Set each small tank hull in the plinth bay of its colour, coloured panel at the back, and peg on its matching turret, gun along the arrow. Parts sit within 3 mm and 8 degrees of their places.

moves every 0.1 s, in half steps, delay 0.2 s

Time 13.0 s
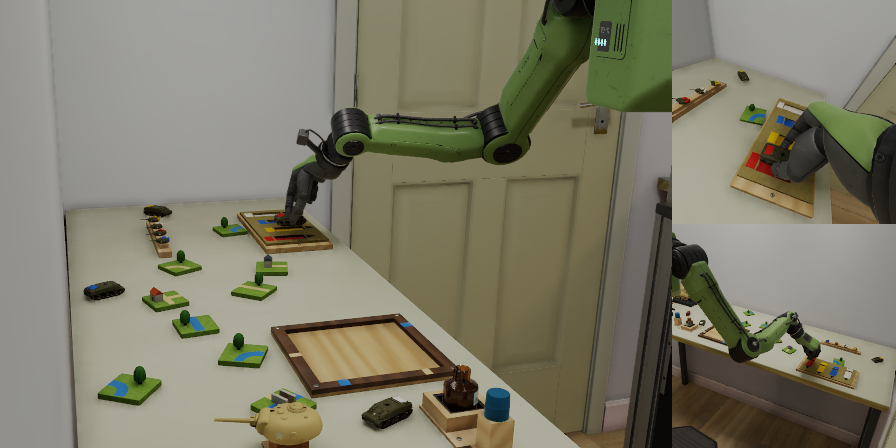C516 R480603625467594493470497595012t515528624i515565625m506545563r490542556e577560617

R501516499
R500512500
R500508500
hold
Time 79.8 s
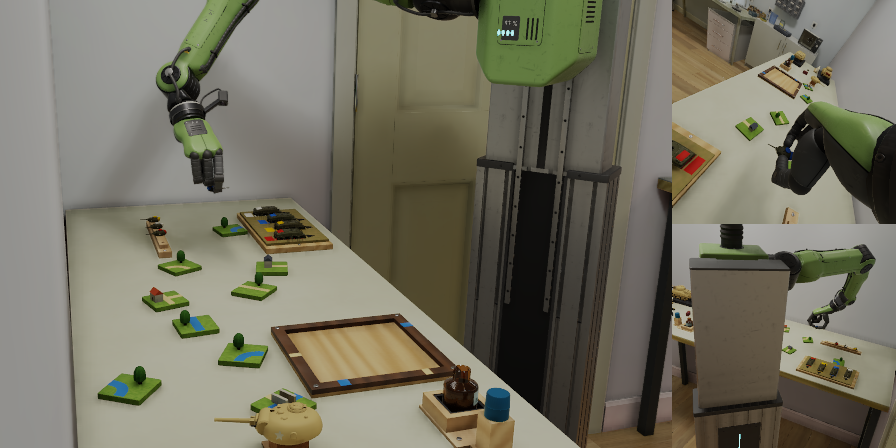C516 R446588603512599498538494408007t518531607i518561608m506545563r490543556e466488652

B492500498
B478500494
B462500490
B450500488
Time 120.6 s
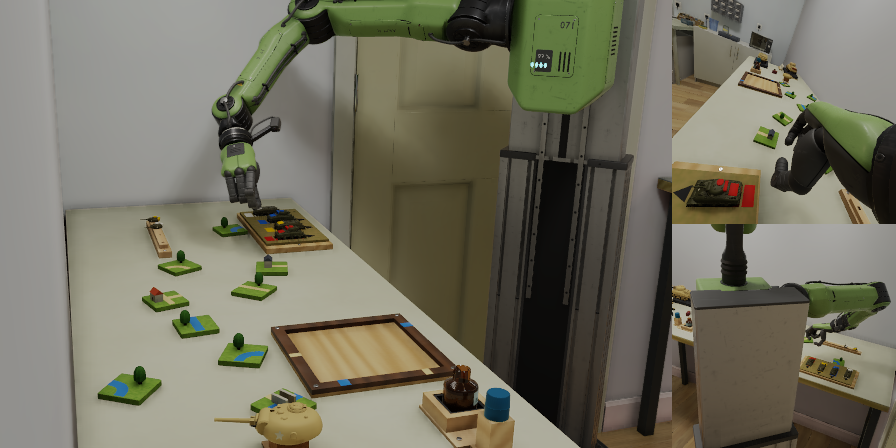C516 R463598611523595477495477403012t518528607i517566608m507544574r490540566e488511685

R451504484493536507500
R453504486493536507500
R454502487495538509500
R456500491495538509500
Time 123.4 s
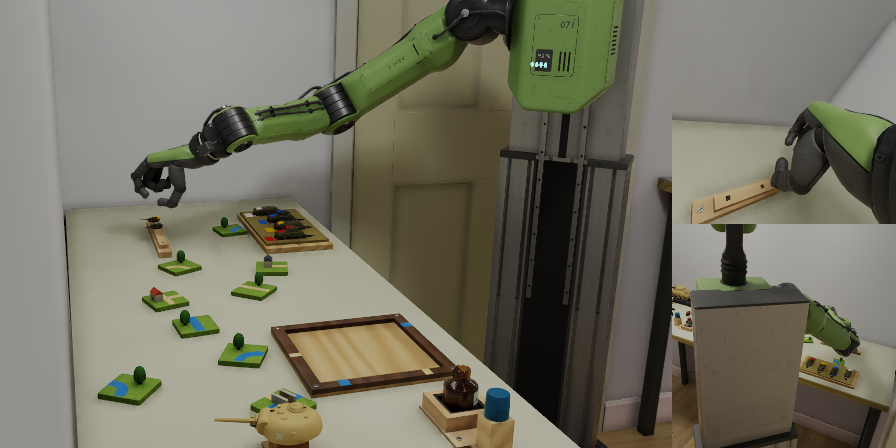C516 R414598623468595500413471539012t518528607i517566608m507544574r490540566e500557670

R501508525498536484500
R502510527498534484500
R505512524498532484500
R506514522497532483500
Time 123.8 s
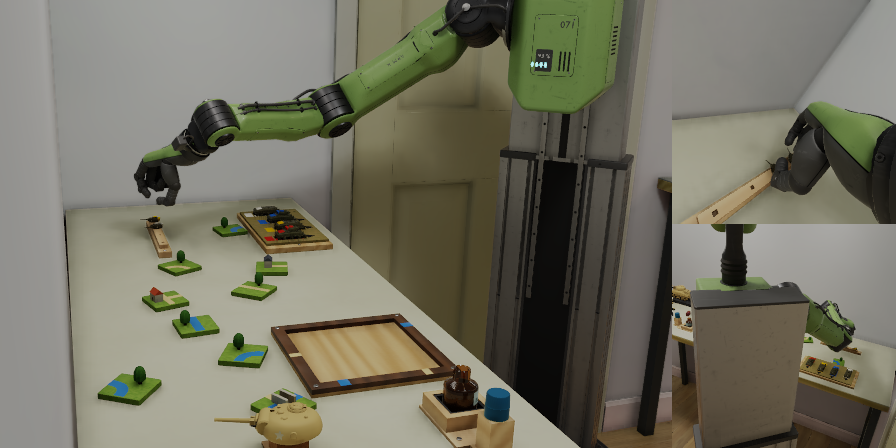C516 R413600629480598505423481561012t518528607i517566608m507544574r490540566e498557661

R508516518497528486500
R509516514498522487500
R509514511498516490500
R506510508498512493500
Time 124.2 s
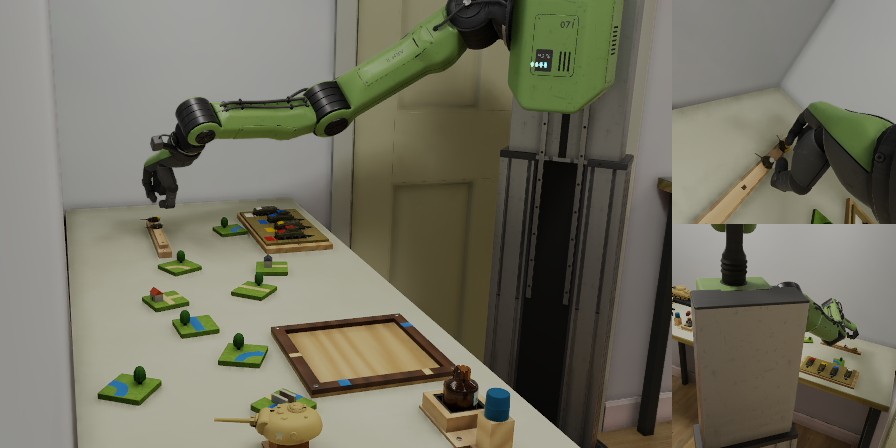C516 R415603633493600506438491578012t518528607i517566608m507544574r490540566e496555653

hold
hold
hold
R497504497499500501500
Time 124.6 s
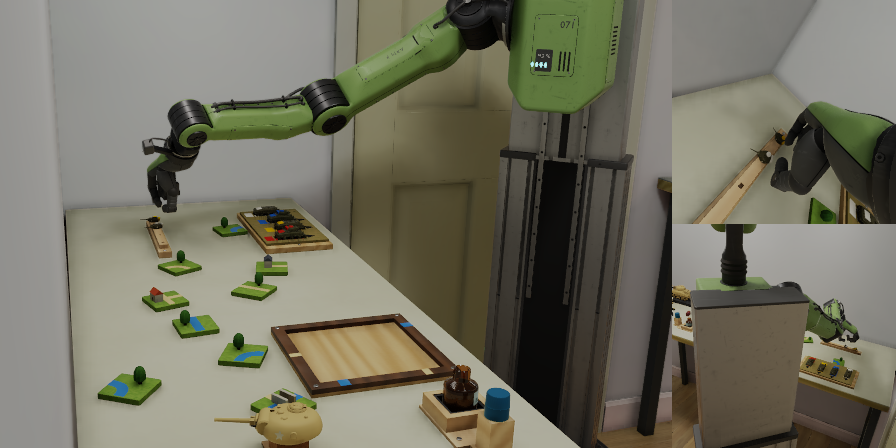C516 R416605635499600505444495583012t518528607i517566608m507544574r490540566e495554650

R493510496497500500500
R487520493493498499500
R486526492493498499500
R490526493494498500500
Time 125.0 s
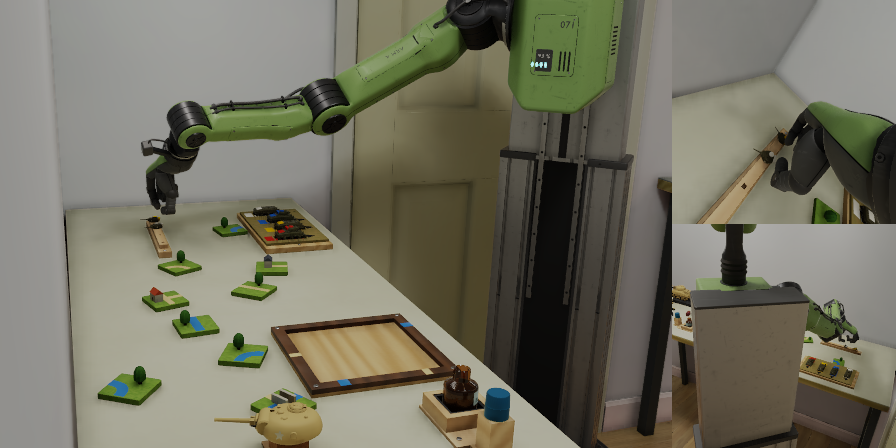C516 R415607634499600503444497583012t518528607i517566608m507544574r490540566e495553649

R496522496496498502500
R499518499497498503500
R500514500
R500512500
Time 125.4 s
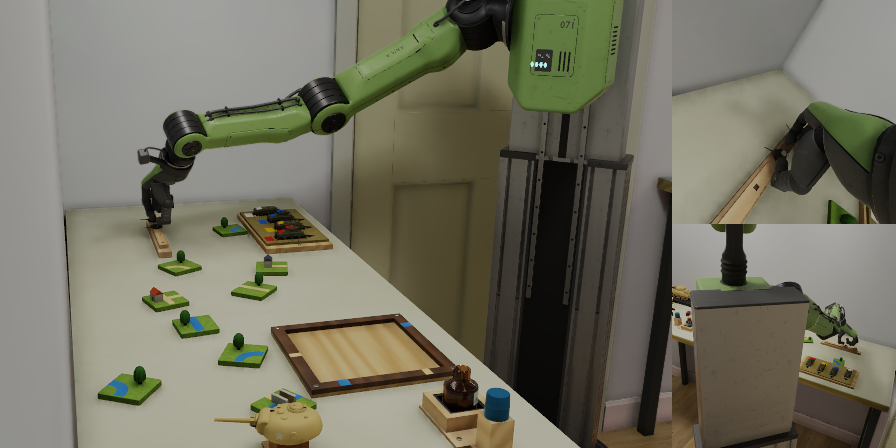C516 R413612633499600499443500582012t518528607i517566608m507544574r490540566e495553646

R500510500
R500506500
hold
R500502500500500500500
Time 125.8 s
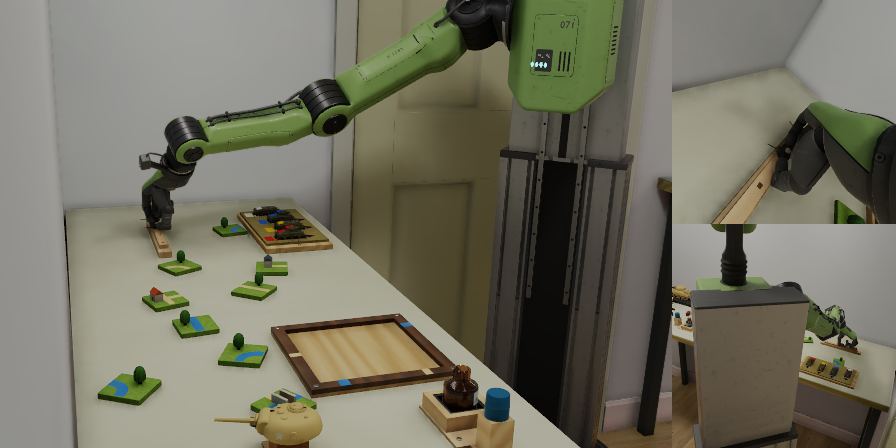C516 R413614633498600498442500582012t518528607i517566607m507544574r490540566e495553646

Rt500504500i501496501
Rt500505500
Ri501495501
Rt500498499i500495500
Rt500498499i500495500
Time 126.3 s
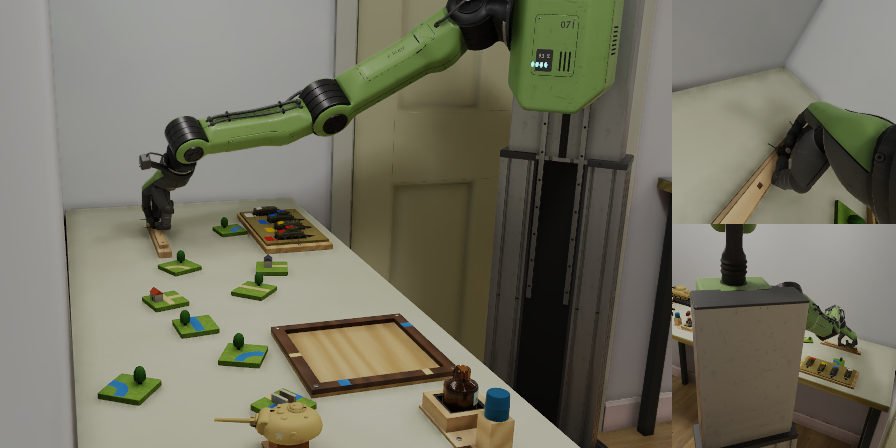C516 R413614633498600498442501582007t518531607i518562608m507544574r490540566e495553646

Rt500500499i500499499
Rt500505498i500498498m500500498r500500498
Rt500507498m500500497r500500497
Ri500496499m500500497
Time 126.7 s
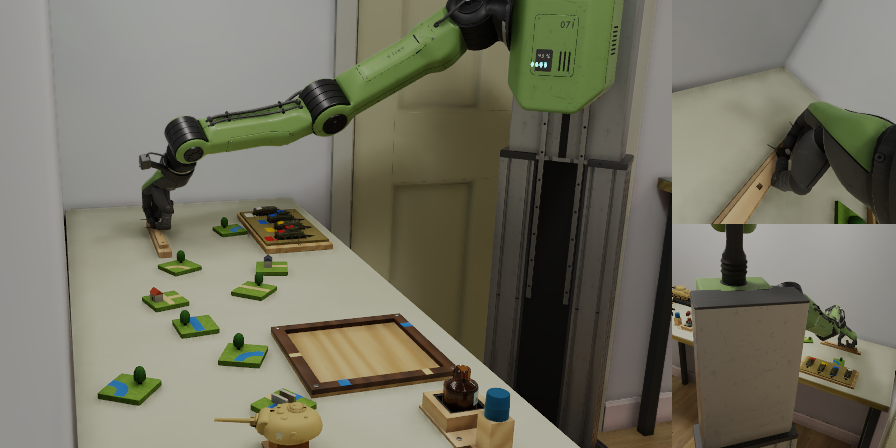C516 R413614633498600498442500582008t518529607i518559607m507544574r490540566e495553646

Ri501495498m500500497r500500497
Rm500500497r500500497
Rm500500497
Rm500500497r500500497
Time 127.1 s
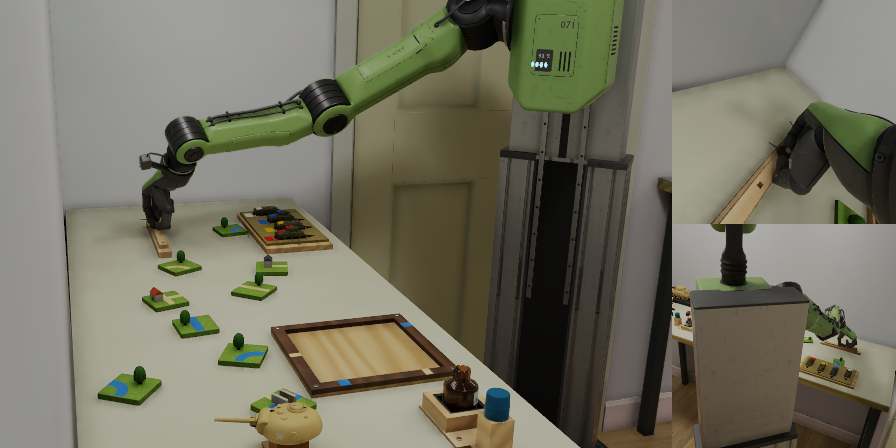C516 R413614633498600498442500582006t518531607i518561608m507544570r490540562e495553646

R500500500
R500494500m500500497r500501497
R499486499501500501500
R496474496503498503500m500500497r500501498
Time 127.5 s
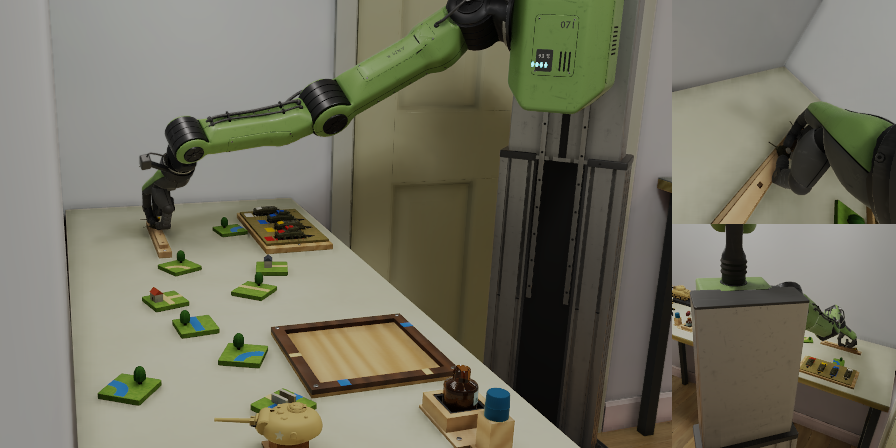C516 R414614633498600498442500582006t518531607i518561608m507544567r490540559e495554646

R494466494502494504500
R494472494504486507500
R494482497509478508500m500501499r500501499
R494484497510470512500
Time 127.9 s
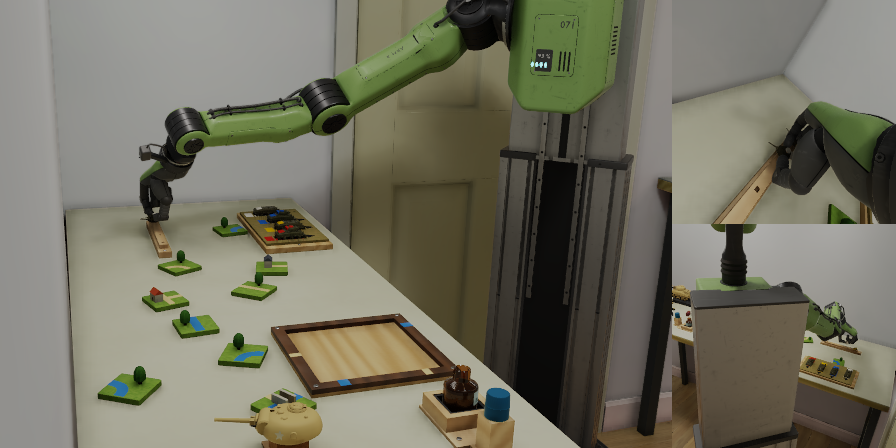C516 R412609632496600500440498580006t518531607i518561608m507544564r490542557e495553647

R494478494512466514500
R494474492510466515500
R493474487510466515500
R494476486510464515500
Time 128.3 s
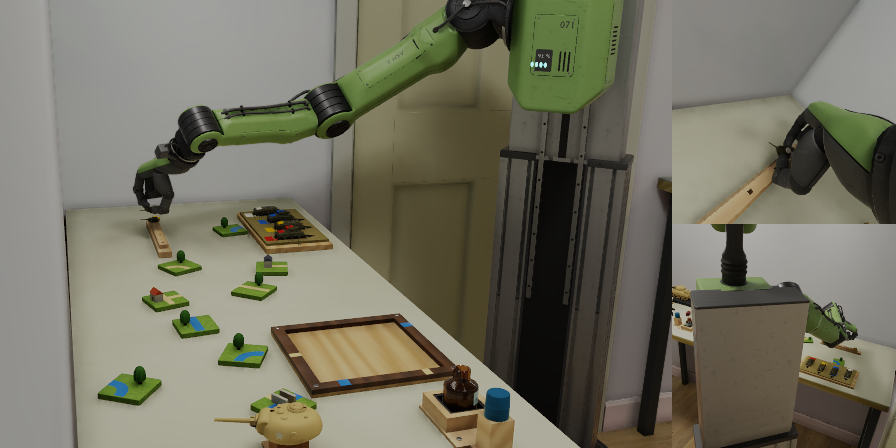C516 R411605632486599506425486564007t518531607i518561608m507545563r490543556e497556656

R497480486510464515500
R497484486509464514500
R500490486507464513500
R500492486507464513500
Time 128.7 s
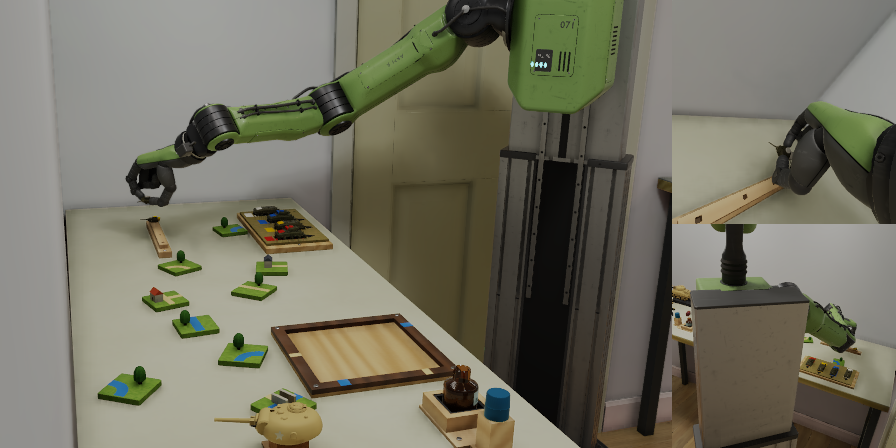C516 R409600629474596508413473541007t518531607i518561608m507545563r490543556e498557666

R502496486507464513500
R504496487507464513500
R505500486507462510500
R508500486507462510500
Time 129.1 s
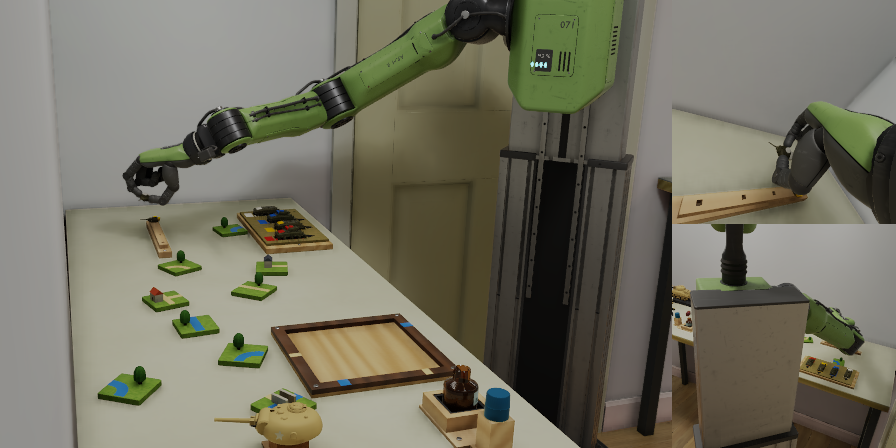C516 R409598626463593505408463515007t518531607i518561608m507545563r490543556e499555675

R508502488506462508500
R508502488507462507500
R511502488507462507500
R514502488507462504500
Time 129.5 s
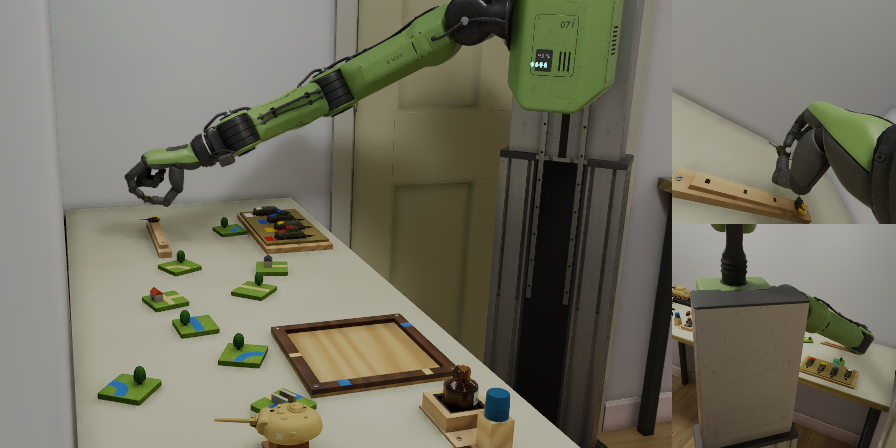C516 R410598624456590499411456487007t518531607i518561608m507545563r490543556e499550683

R515502490507462504500
R517502491509462503500
R518500492508460500500
R517500494508460500500
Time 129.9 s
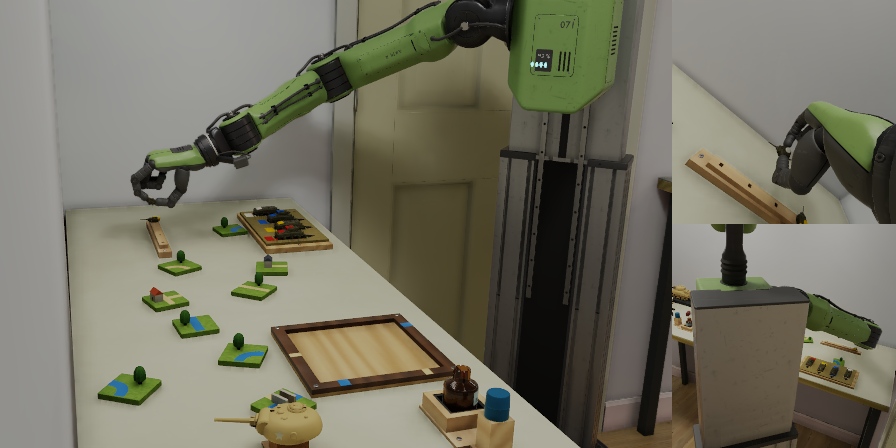C516 R413598621455589492420455460007t518531607i518561608m507545563r490543556e498543689

R518500495510462498500
R521500495510462498500
R524500495510462495500
R525500496510462495500
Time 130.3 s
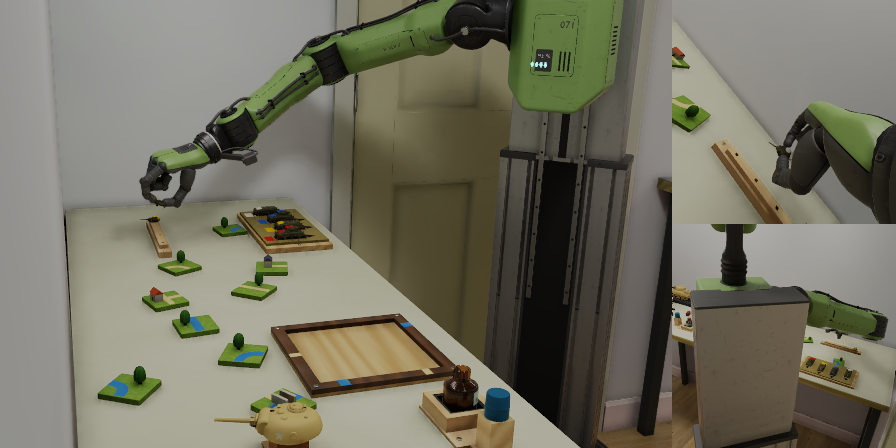C516 R417598619458590485435459436007t518531607i518561608m507545563r490543556e496534692

R525500496510462495500
R525498499510462495500
R528498502511462494500
R531498502511462494500
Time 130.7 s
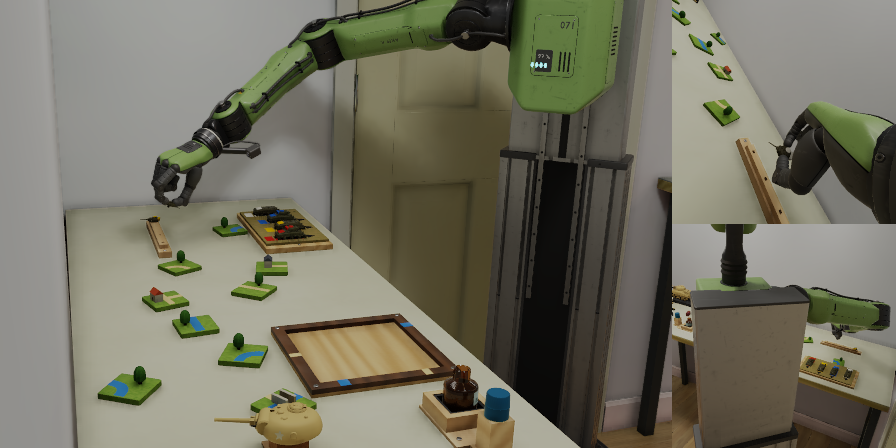C516 R422599618466592481455466418007t518531607i518561608m507545563r490543556e493525692

R533498503511464494500
R534498505513464493500
R536498509513462493500
R537498510513462493500
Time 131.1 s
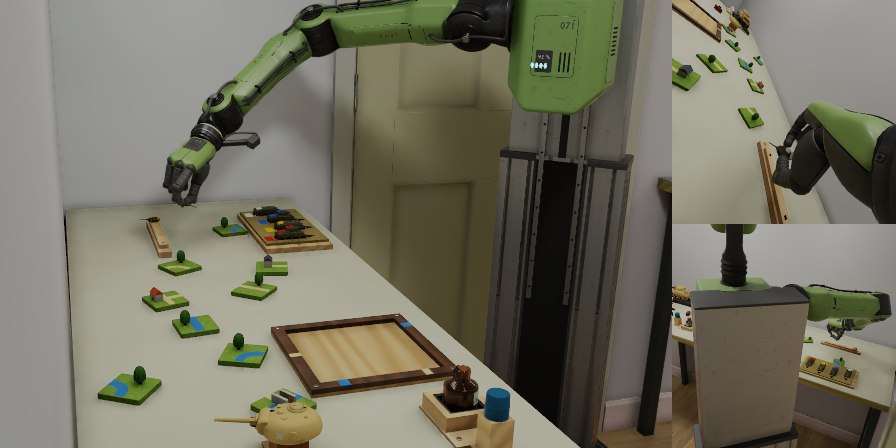C516 R429598619475595480478475406007t518531607i518561608m507545563r490543556e490518689

R537498510513464493500
R541500512513464493500
R541500514513464493500
R541502517511462491500
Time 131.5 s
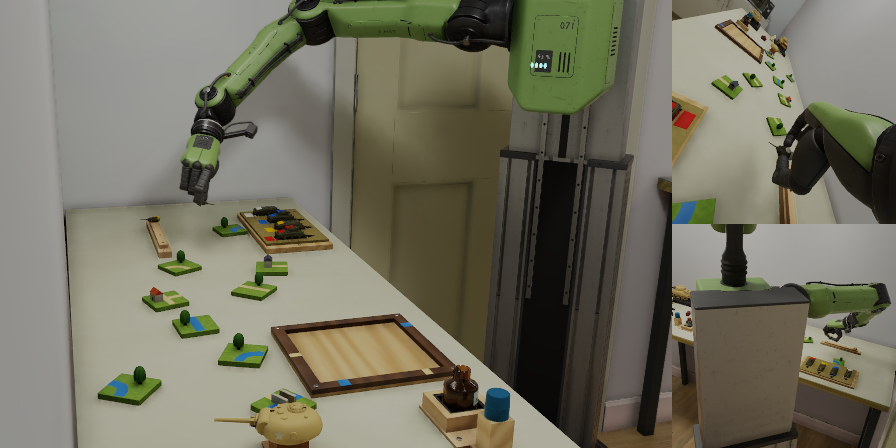C516 R437599621485598484504484401007t518531607i518561608m507545563r490543556e488511684

R543506519512464490500
R544508520514466491500
R543510519513466493500
R540510519510470493500
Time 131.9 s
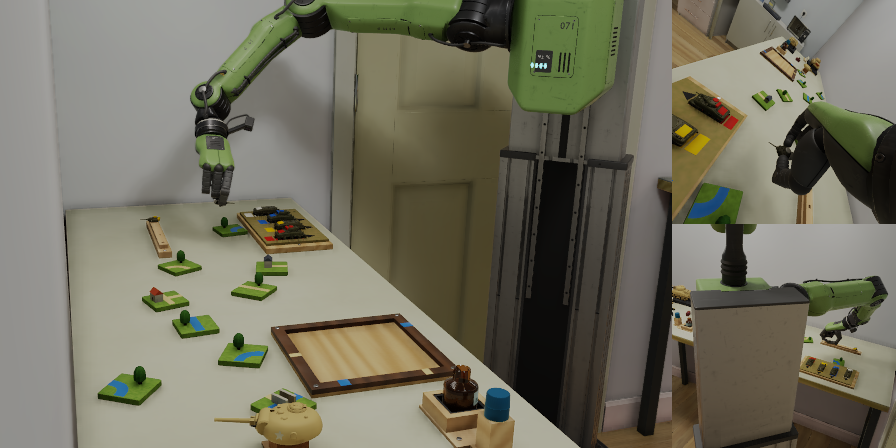C516 R447600625495599490530491405007t518531607i518561608m507545563r490543556e486507679

R530510518510476493500
R523508514507482496500
R516506509504488496500
R510504507503494497500
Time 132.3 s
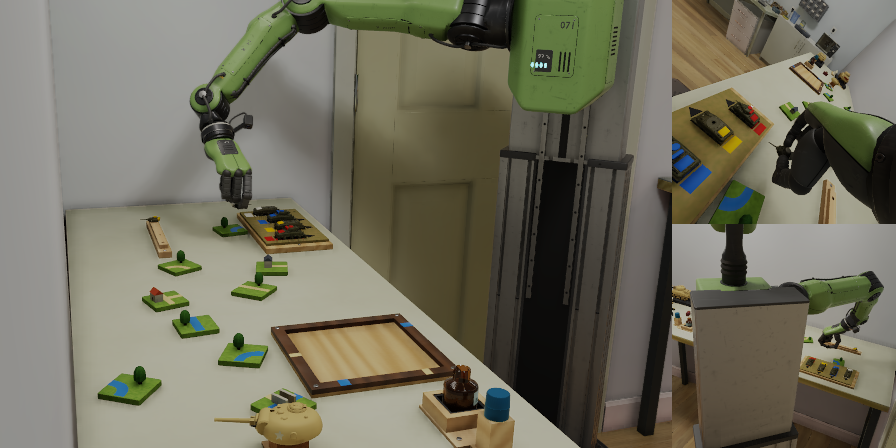C516 R454602629501600496548496412007t518531607i518561608m507545563r490543556e485505674

hold
hold
hold
B498500495
B494500481
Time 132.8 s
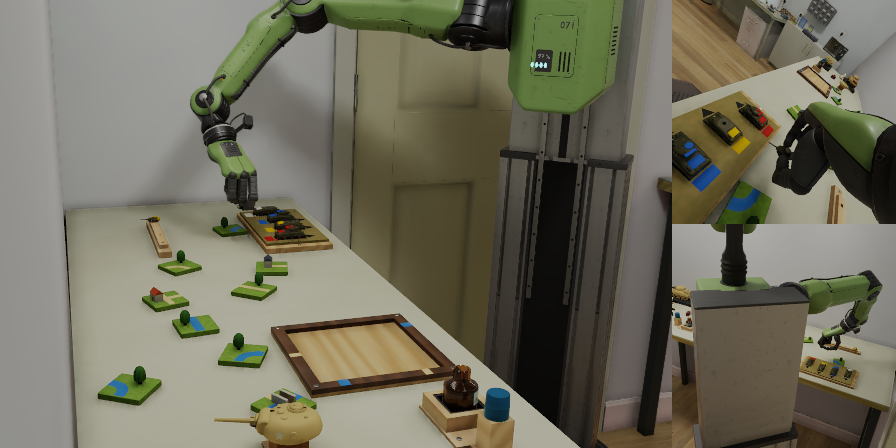C516 R456603630503600498552497414007t518531607i518561608m507545563r490543556e484505672

B489500462
R500498506t499503498i501494497r500501500 B485501448
R502498507 B484501445
B486501454
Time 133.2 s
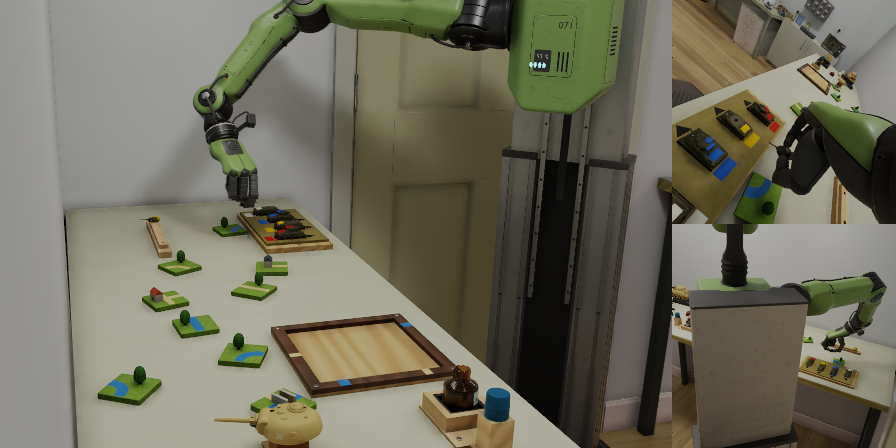C516 R456603639503600498547497412007t518531607i518561608m507545563r490543556e487505680

B491500472
R498500493
R498500490
hold
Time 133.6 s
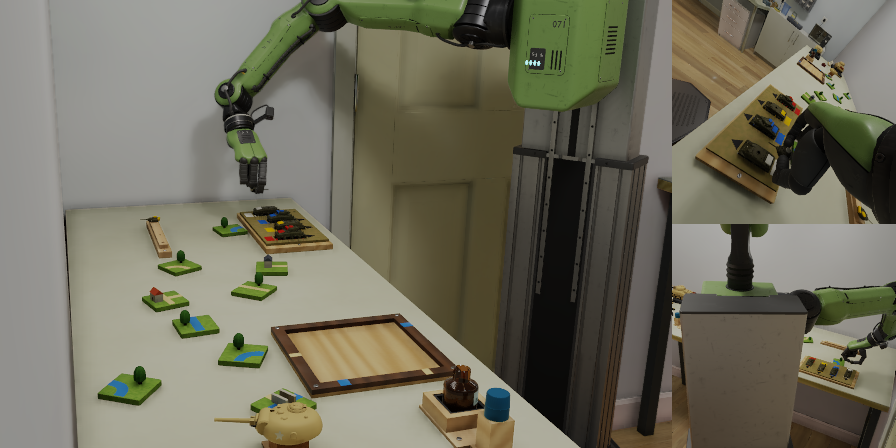C516 R459603666502600497535496406007t518531607i518561608m507545563r490543556e495505702

R500500500
hold
hold
hold
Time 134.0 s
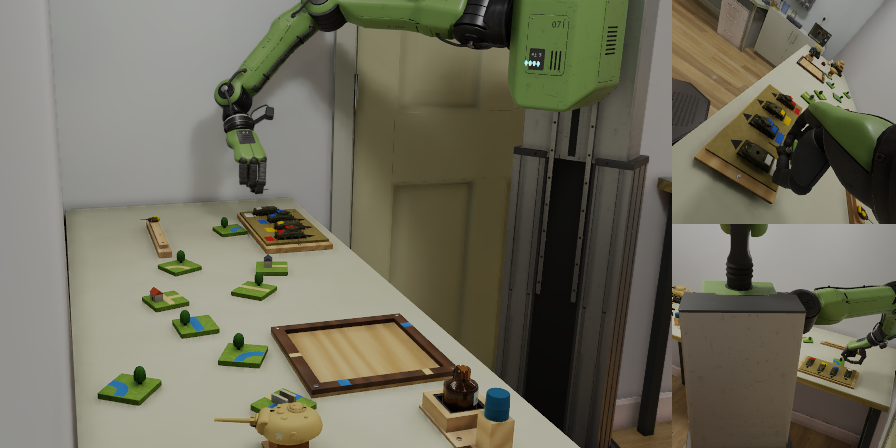C516 R459603665503600498535497406007t518531607i518561608m507545563r490543556e495505702

R507504501500500497500
R517510505498500496500
R526520508498502496500
R530526509
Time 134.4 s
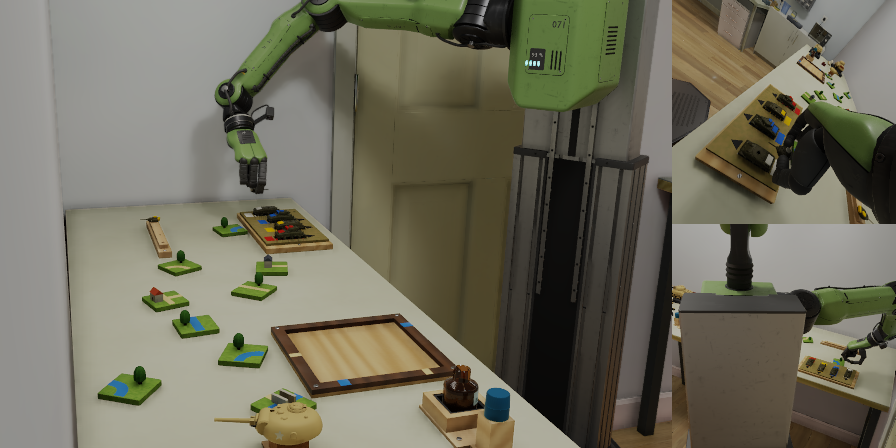C516 R459603665503600498535497406007t518531607i518561608m507545563r490543556e495505702

R523526505500502500500
R513520501502500504500
R506514500502500504500
R503510500502502504500
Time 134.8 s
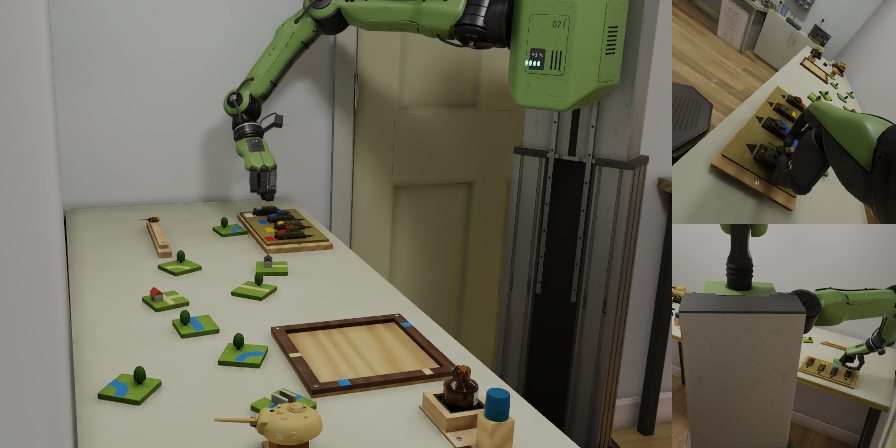C516 R465608667505600497534495406007t518531607i518561608m507545563r490543556e496507704

R500504500
hold
hold
hold
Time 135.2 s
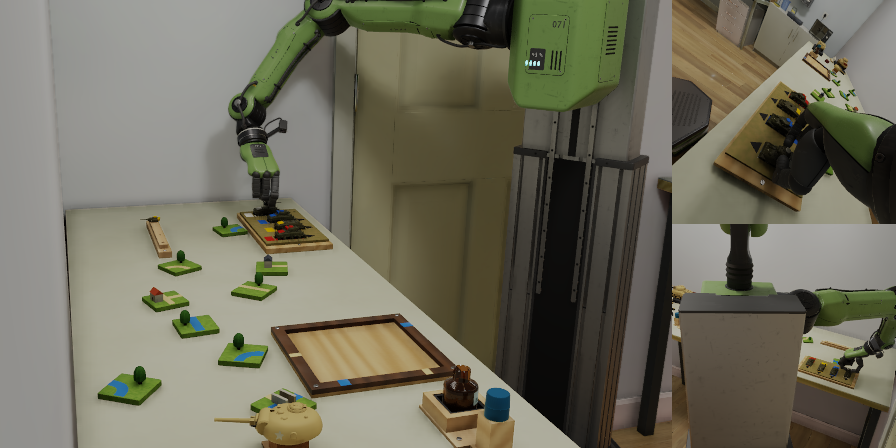C516 R465610667502600498533497406007t518531607i518561608m507545563r490543556e496507705

hold
R500502500
R501504501501500501500
R501504501
R500504500501500501500
hold
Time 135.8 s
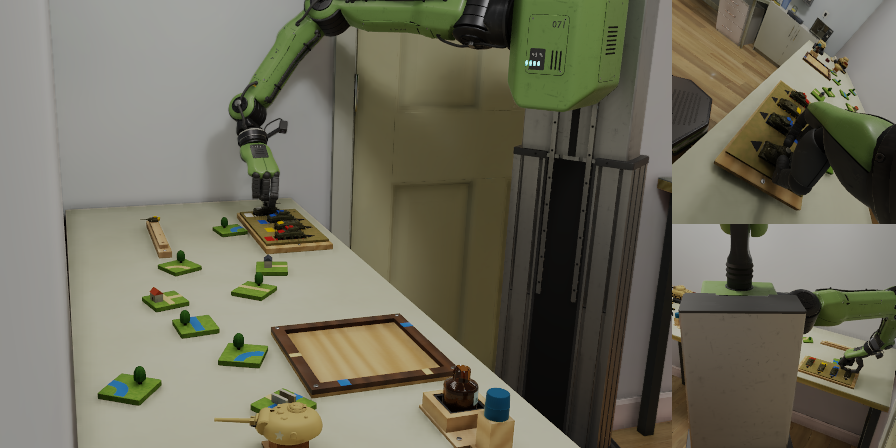C516 R465611667501600498533498406007t518531607i518561608m507545563r490543556e496507705

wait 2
Rt499501500i500497499
Rt500500501i500499500
Rt500498500i500502500
Rt500497501i500502500
Rt500498500i500502500
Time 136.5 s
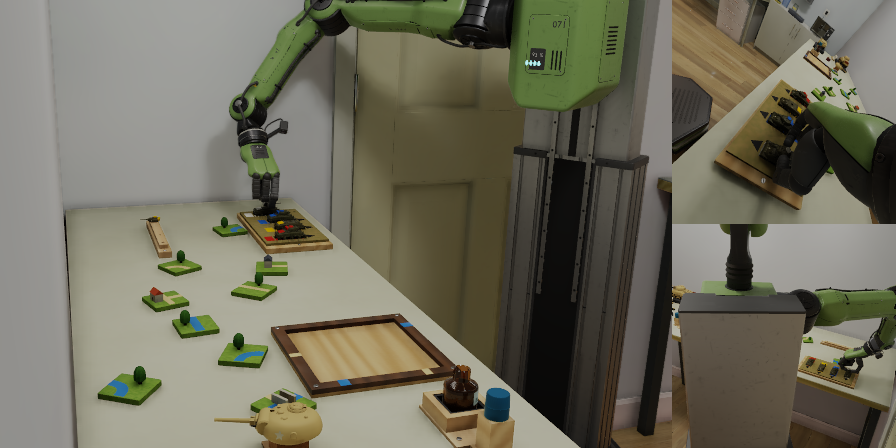C516 R465611667501600499533499406006t517532607i518561608m507545563r490543556e496507705

Rt500499500
R501498499
R501494499499498499500
R500490497497498497500t500501500i500501500m500499503r500499502
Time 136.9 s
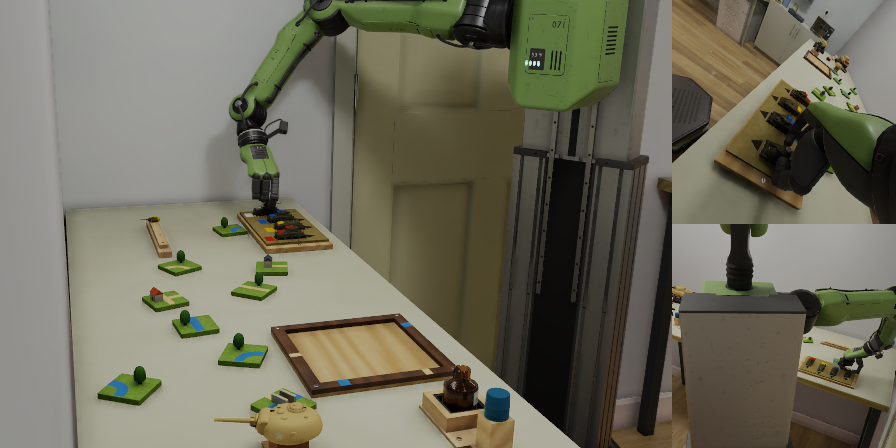C516 R465611667501600499533499406010t517529607i518563608m507545563r490543556e496507705

R499488499497498494500m500499506r500499505
R501488501497498494500t500505500i500495500m499499511r500497510
R504488501497498494500t500505500i500495500
R507490501498498496500i500495500
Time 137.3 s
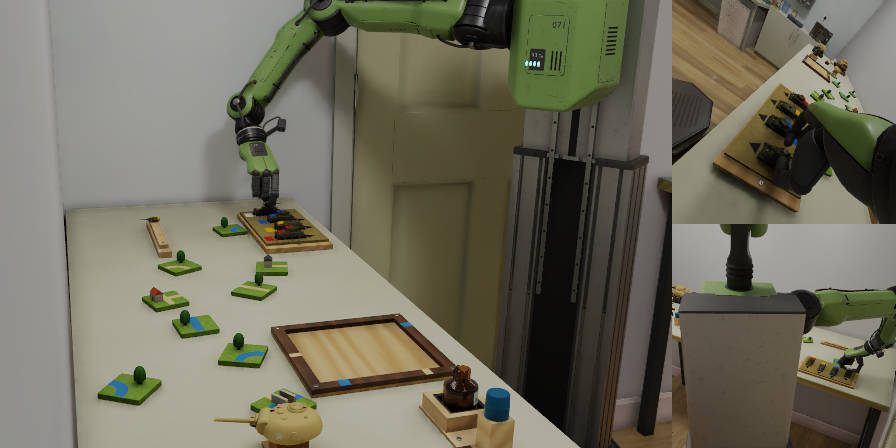C516 R465609667504600497535496406009t517530607i518564608m507544567r490542559e496507705

R506494500t500502500i500495500
Rt500501500i500495500
R500502500t500502500i501495500
R500504500501502501500t500503500i501495500
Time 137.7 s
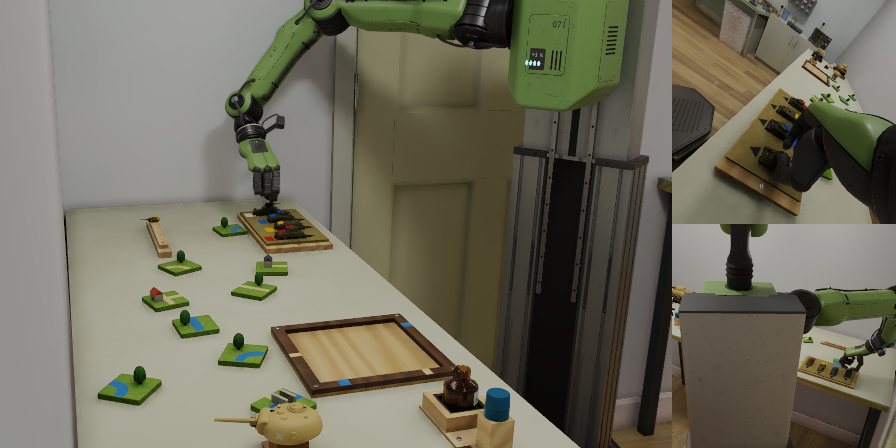C516 R466608667506600496536494407001t517535607i518557608m506543574r490540566e496507705

R501506499t500503500
R501508499502502504500t500503499i500497499
R500510500t500504499
R500510500502502504500t500499500
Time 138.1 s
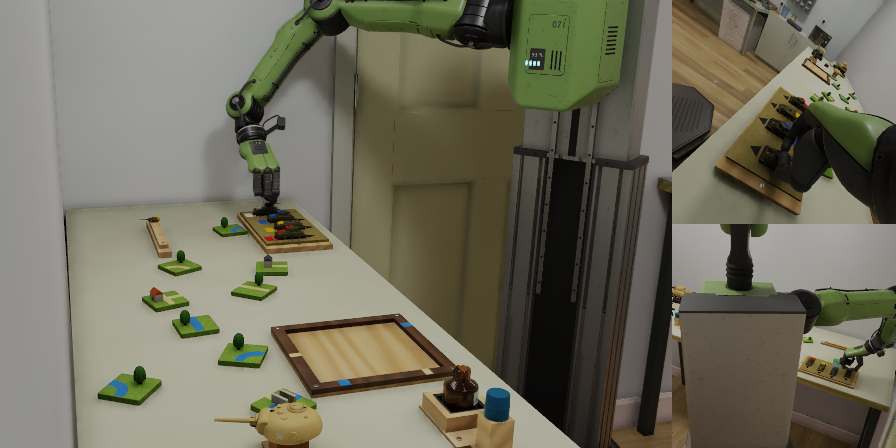C516 R466609667505600497535495406000t517538607i519552608m506543574r490540566e496507705

R500512500502502504500t500501499i500498499m500500499r500500499
R501512501t501503499i501496499m500500497r500500497
R500510503501500501500t501505498i501495498
Rm500500497r500500497
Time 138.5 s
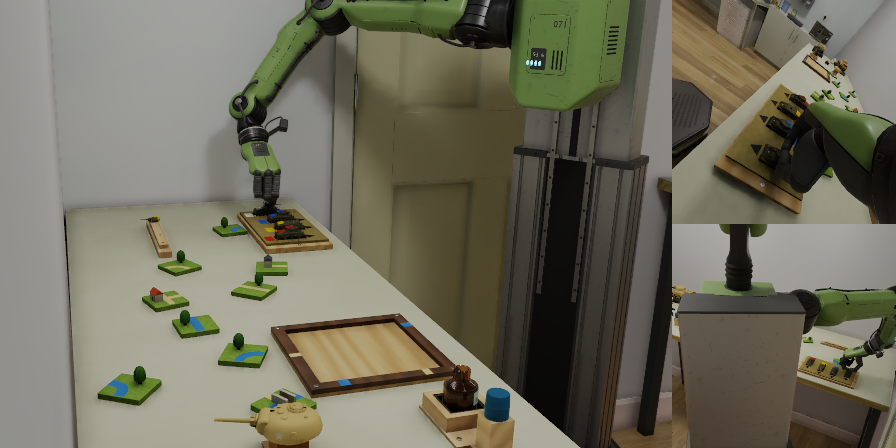C516 R466609667502600497534497406000t518538605i519551606m506543573r490540566e496507705

Rm500500497r500500497
Rt500505499m500500497
R501502501m500500497r500500497
R501498501500500497500m500500497r500501497
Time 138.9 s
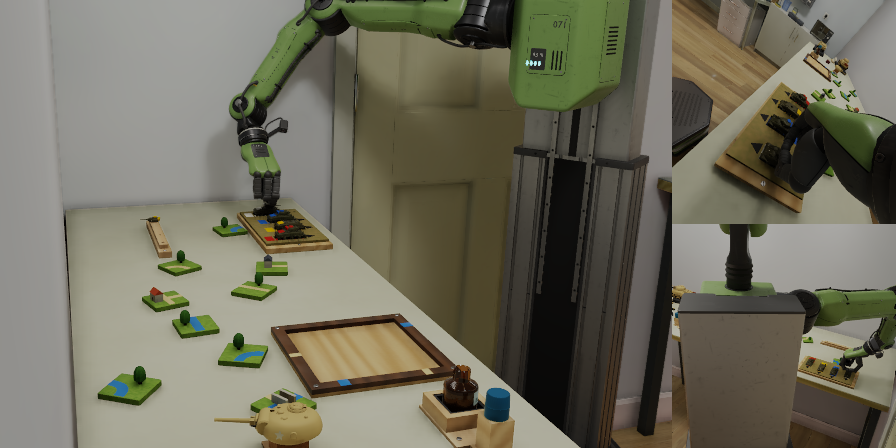C516 R466610667502600498534497406000t518539604i520550605m506543569r490540561e496507705

R500490500497498494500t500503499i500498499m500500498r500500499
R500480500497496492500t500497501i499505500m500500502r500500502
R494470494496494496500t500492502i498513501m500498504r500499506
R483466483494490503500t500490502i498515502m500500507r500499506
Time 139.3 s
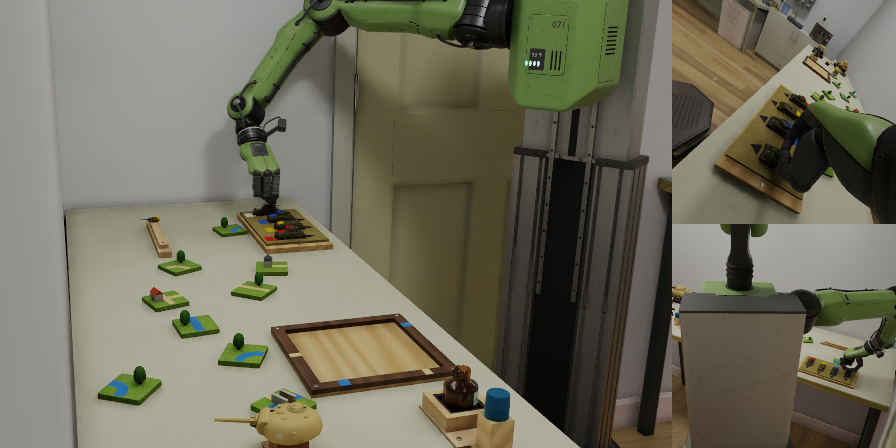C516 R466609667505600497535495406000t518539605i520550606m506543566r490541559e496507705

R480476478496490507500t500492501r500500505
R488496478502492507500i499505500
R497506483504496504500
Rm500500501
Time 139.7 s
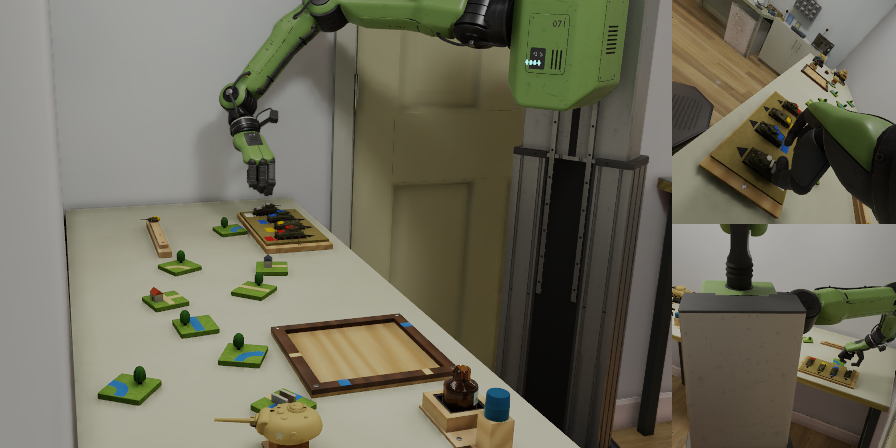C516 R463603664503600495541494409010t518529607i518565608m506543573r490540566e495505703

hold
hold
B504500502
R500500500500500500500 B517500509
